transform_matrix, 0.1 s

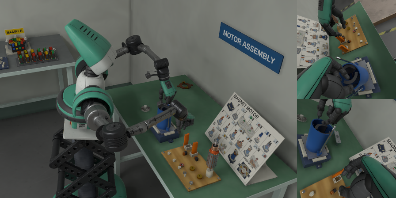R 481 -257 171, 0 0 -100, 64 77 0, 25, tips 15 27 124, 23 67 126, 6 67 126, -10 40 66, -21 39 59. L 429 -50 200, -13 27 -96, -51 81 29, 6, tips 15 -32 125, 16 -61 125, 6 -44 75, -10 -40 66, -22 -39 60. Base. Camera 75 -1472 1161, 16 83 -54, 99 -17 3
right matrix: -0.771 0.637 0.001 0.481 0.637 0.771 0.004 -0.257 0.002 0.003 -1.000 0.171; gripper: 0.025; thumb: 0.015 0.027 0.124; index: 0.023 0.067 0.126; middle: 0.006 0.067 0.126; ring: -0.010 0.040 0.066; little: -0.021 0.039 0.059
left matrix: -0.850 -0.509 -0.132 0.429 -0.526 0.808 0.265 -0.050 -0.028 0.295 -0.955 0.200; gripper: 0.006; thumb: 0.015 -0.032 0.125; index: 0.016 -0.061 0.125; middle: 0.006 -0.044 0.075; ring: -0.010 -0.040 0.066; little: -0.022 -0.039 0.060
base: 0.000 0.000 0.000

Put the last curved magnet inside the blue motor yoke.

right matrix: -0.771 0.637 0.001 0.480 0.637 0.771 0.004 -0.256 0.002 0.004 -1.000 0.172
left matrix: -0.851 -0.507 -0.139 0.430 -0.525 0.799 0.294 -0.052 -0.038 0.323 -0.945 0.189; thumb: 0.015 -0.032 0.124; index: 0.016 -0.062 0.125; little: -0.021 -0.039 0.060
